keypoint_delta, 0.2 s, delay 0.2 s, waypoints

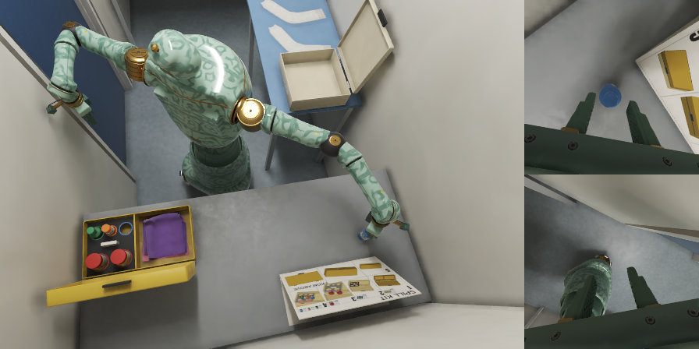R -646 1139 684, 0 100 0, -75 0 66, 46. L 530 1177 238, 20 97 -14, -60 1 -80, 46. Base. Camera 1304, 6 93 37, 100 -7 0

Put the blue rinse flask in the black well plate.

R501500500499501501498500499 L502522499498500500499500499 B500500500
